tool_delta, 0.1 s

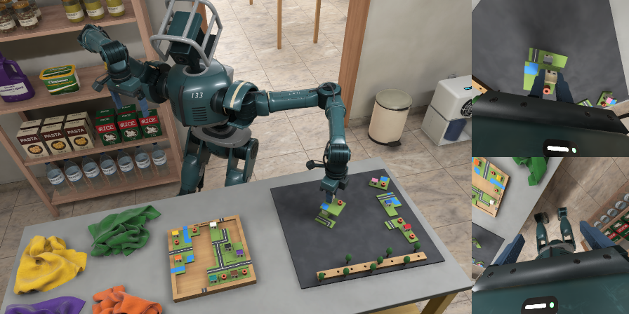R -406 685 987, 0 100 0, -87 0 49, 110. L 262 988 810, 0 100 0, 61 0 79, 21. Base. Camera 1090, -5 69 72, 100 8 0

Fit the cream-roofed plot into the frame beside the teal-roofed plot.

R500500500 L529456500500500510479 B500500500
